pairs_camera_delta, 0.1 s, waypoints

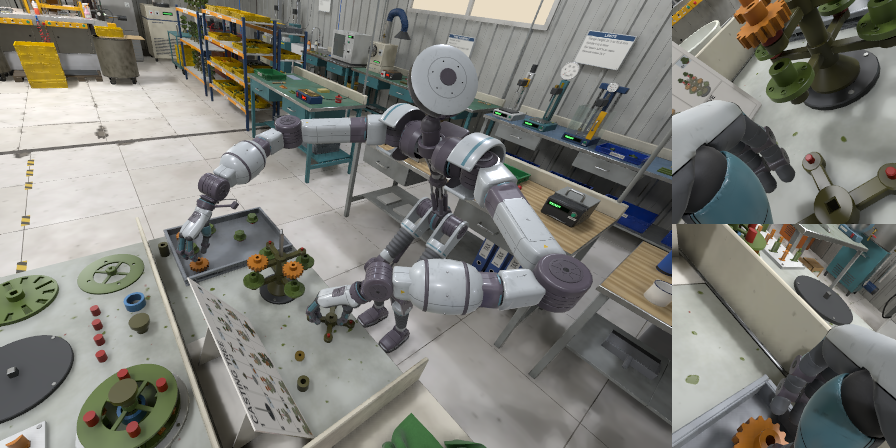R -507 105 1144, -14 83 54, -49 42 -77, 29, tips 22 34 153, 33 83 155, 9 84 154. L -21 304 996, -12 81 57, 99 17 -3, 51, tips 21 -22 153, 34 -93 155, 9 -94 154. Base. Camera 1643, 12 -81 -57

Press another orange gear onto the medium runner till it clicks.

R: position x=-3 y=+19 z=+14 rotation rx=-0.4 ry=+0.1 rz=-0.1 grip=+1 thumb thumb_x=+0 thumb_y=-1 thumb_z=+0 index index_x=+0 index_y=+0 index_z=+0 middle middle_x=+0 middle_y=-1 middle_z=+0 | L: position x=-1 y=+0 z=+0 rotation rx=-0.3 ry=-0.3 rz=+0.1 grip=+1 thumb thumb_x=+0 thumb_y=+0 thumb_z=+0 index index_x=+0 index_y=+0 index_z=+0 middle middle_x=+0 middle_y=-1 middle_z=+0 | base forward=+0 left=+0 turn_left=+0.0
